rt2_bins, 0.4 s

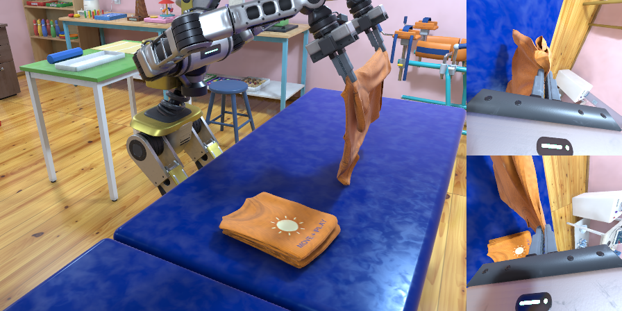R 631 -167 336, 53 3 -85, 84 5 53, 4. L 607 214 336, 53 3 -85, 85 6 53, 4. Base. Camera 924 -1173 615, -48 77 -43, 85 52 -1

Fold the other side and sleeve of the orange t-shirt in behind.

0 128 128 157 128 128 128 244 128 128 157 128 128 128 241 128 128 128
